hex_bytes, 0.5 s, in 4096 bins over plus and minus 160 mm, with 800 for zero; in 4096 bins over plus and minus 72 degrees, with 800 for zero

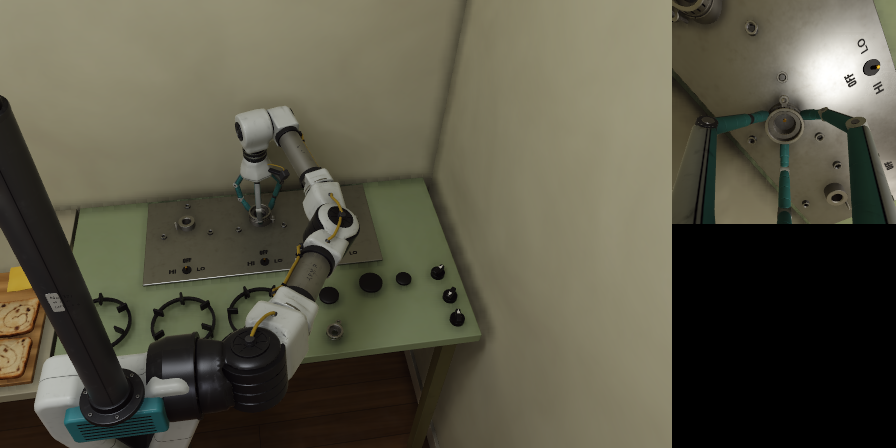R -177 1191 1131, -1 100 0, -81 -1 -59, 54, tips 0 -32 198, 29 17 199, -29 18 199. Base. Camera 1227, 2 74 67, 100 -3 0

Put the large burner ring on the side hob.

7FA7F8808800800800AC980071383596F8C78716A98C2867800800800
